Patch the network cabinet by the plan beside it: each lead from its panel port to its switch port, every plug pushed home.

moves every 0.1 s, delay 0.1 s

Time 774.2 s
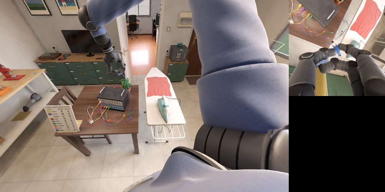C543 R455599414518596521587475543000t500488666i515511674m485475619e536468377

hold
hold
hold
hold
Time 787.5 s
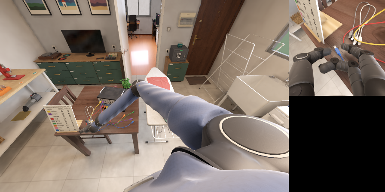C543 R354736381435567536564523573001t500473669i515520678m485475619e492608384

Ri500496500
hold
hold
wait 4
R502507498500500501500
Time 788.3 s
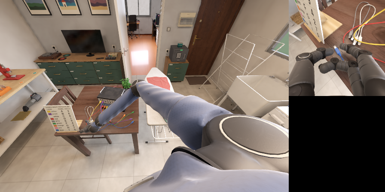C543 R354736381435567536564523573000t500479668i515517678m485475619e492608384

R503514497
R503516497
R501512498
R498507499
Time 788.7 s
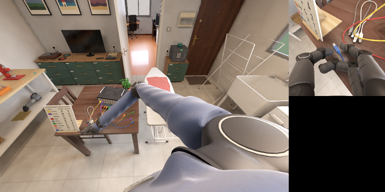C543 R355742381435566536564523573000t500479668i515517678m485475619e491611382

R494501500
R494499500
R495499500
R496499500
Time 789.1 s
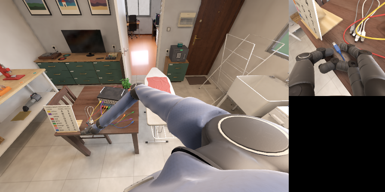C543 R353743381435566536564523573000t500479668i515517678m485475619e490612381

hold
R498499499
hold
hold
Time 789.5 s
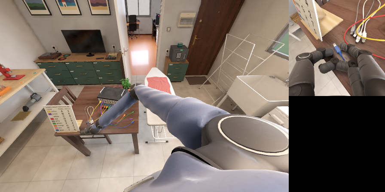C543 R351743381434566536564523573000t500479668i515517678m485475619e489613380

hold
R500500499501500500500
R499502499
hold
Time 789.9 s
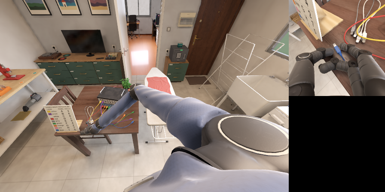C543 R351744382434566537564523573000t500479668i515517678m485475619e488613380

hold
hold
R500500499
R500501499
R500501498
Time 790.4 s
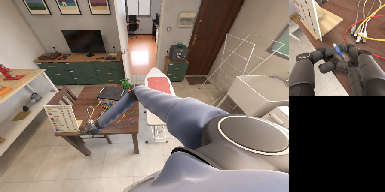C543 R351745382434566537564523573000t500479668i515516678m485475619e488613379

hold
Ri500501501
hold
Rt500508500i500497501
Ri500482492
hold
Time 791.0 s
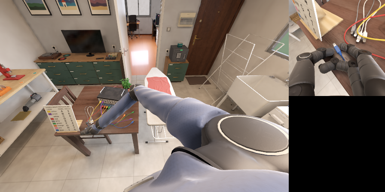C543 R351744381434566537564523573000t500484668i515512677m485475619e488613379

Rt500508497
Rt500511494
Rt500513494
Rt500514493
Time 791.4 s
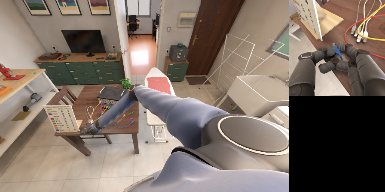C543 R351744381434566537564523573000t500485668i515509675m485475619e488613380

Rt500515493
Rt500515493
Rt500515493
hold
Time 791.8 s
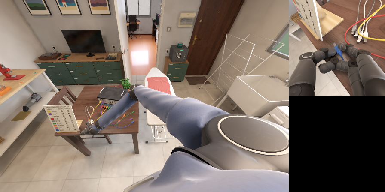C543 R351744381434566537564523573000t500487668i515512676m485475619e488613380

Rt500512493
Rt500510494
Rt500509495
Rt500493499i500504499
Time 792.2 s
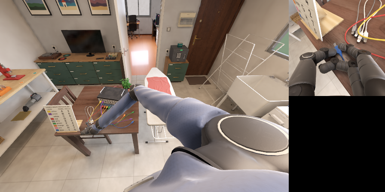C543 R351744381434566537564523573000t500488668i515512676m485475619e488613380

Rt500489499i500509500
Ri500512501
Rt500490499i500510503
Ri500503503
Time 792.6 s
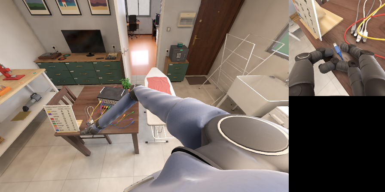C543 R351745381434566537564523573000t500477667i515519675m485475619e488614379

Rt500500501i500498502
R500500500t500504502i500493502
Ri500492501
Rt500503502
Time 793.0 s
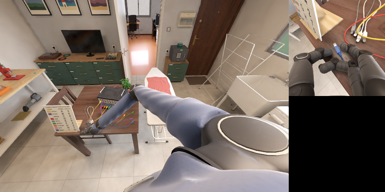C543 R351745382434566537564523573000t500478668i515514678m485475619e488613379

Ri500498501
Rt500502501i500504500
Rt500502499i500505500
Rt500503497i500505499
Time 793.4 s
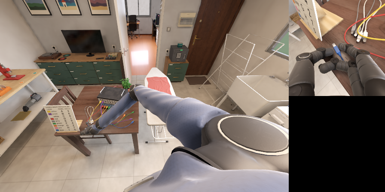C543 R351745382434566537564523573000t500480668i515514678m485475619e488613380

R500501499501500500500t500501497
R501501499503500499500t500500497i500505499
R501501499504500499500t500499497i500507500
Ri500509501
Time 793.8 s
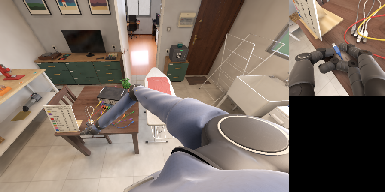C543 R351745381435565539564520574000t500481664i515516676m485475619e487614379

R501500499t500499500i500509503
Rt500499504i500507504
Ri500503503
Rt500508502i500492501
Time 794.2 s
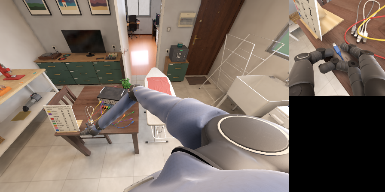C543 R351745381435565539564520574000t500480667i515518677m485475619e487614379

Rt500512500i500482492
Rt500516498i500483492
Rt500518495
Rt500520492i500490495
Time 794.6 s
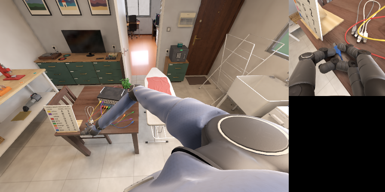C543 R351744381434564539564520574000t500487668i515511675m485475619e487614379

Rt500518491
Rt500513493
Rt500508495
Rt500504496
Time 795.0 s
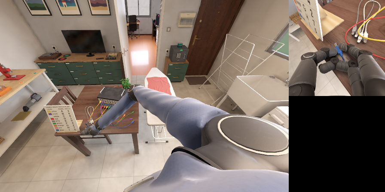C543 R351744381434564539564520574000t500490668i515514675m485475619e487613379

Rt500500497
Rt500498498
Rt500499497
Rt500502496
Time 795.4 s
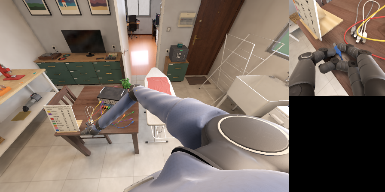C543 R351745382434565539564520574000t500484666i515510674m485475619e487613379

R501500498499500500500t500507495
R501495499496500500500t500512494
R503487502492499501500t500517493
R504475505487498503500t500519492
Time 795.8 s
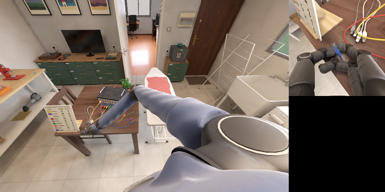C543 R352743382434566535564525573000t500486665i515511674m485475619e490612381

R506465509482499505500t500519492
R510458512481501505500t500518492
R514457513483506504500t500515492
R516456515489514503500t500511493
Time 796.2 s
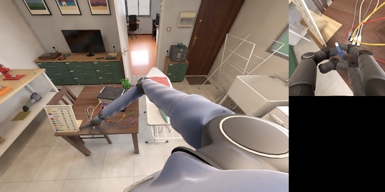C543 R356728386430569521564546562000t500493666i515517676m485475619e504604390

R520460516494519503500
R525466517496521502500
R528475518496524502500
R527483518496528504500
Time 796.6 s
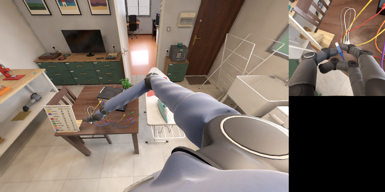C543 R366714394437569535577552536000t500493666i515517676m485475619e516602395

R526493516496530505500
R527499516496530505500
R527503516497530505500
R527505517498531505500
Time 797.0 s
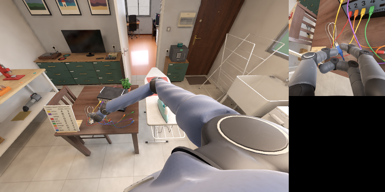C543 R377713402451568555580559498000t500493666i515517676m485475619e523612391

R526508518498531506500
R526512520498529508500
R525516522499528509500
R524520524500527509500
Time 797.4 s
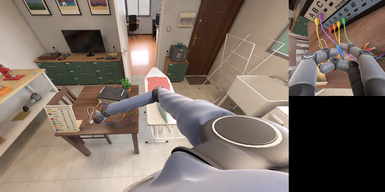C543 R388718411470566568566567464000t500493666i515517676m485475619e527627384

R520522523500525512500
R517518522501521517500
R512512517503514521500
R510508513505507525500
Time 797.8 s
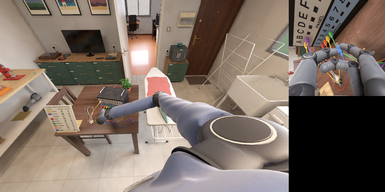C543 R396726421477561576536578449000t500493666i515517676m485475619e528630383

R508505510506502527500e498471517
R508503509506500528500
R507503508506500528500
R505502509506500528500
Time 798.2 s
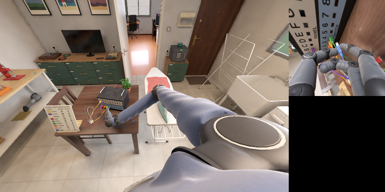C543 R398728425458542580501589454000t500493666i515517676m485475619e525620388

R505503508506500529500
R503502511507501527500e484531478
R503504518506501524500e495545471
R504505517505500519500e503544471
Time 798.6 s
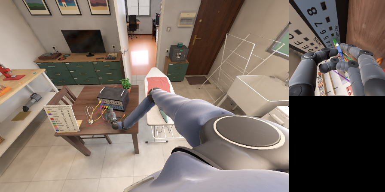C543 R400729431447519583467585459000t500493666i515517676m485475619e520630381

R504503512504500512500e503532478
R502501505503500506500e500520486
R500500502502500503500
hold
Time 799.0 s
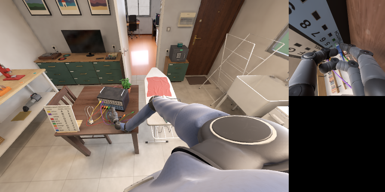C543 R401730435446510583457582462000t500493666i515517676m485475619e521638376

hold
hold
hold
hold
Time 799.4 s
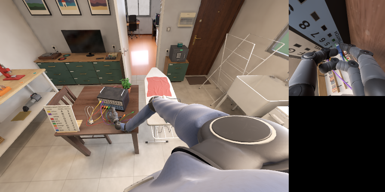C543 R401730435446509583457582462000t500493666i515517676m485475619e521638375

R500498499
hold
hold
R502497501502500500500
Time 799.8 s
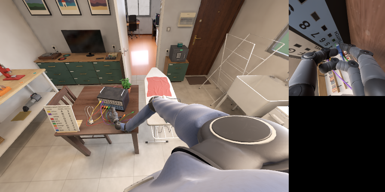C543 R401730435446509583457582462000t500493666i515517676m485475619e521638375

R504496503503499499500
R504497503504498499500
R503497503504498499500e504506496
R502498501
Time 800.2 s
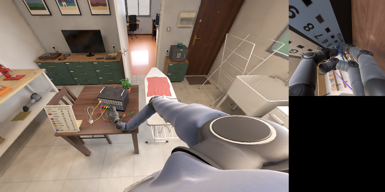C543 R402729437444506583458584466000t500493666i515517676m485475619e522639375

Re506508495
R500498499
R501500498501500500500
R500498499
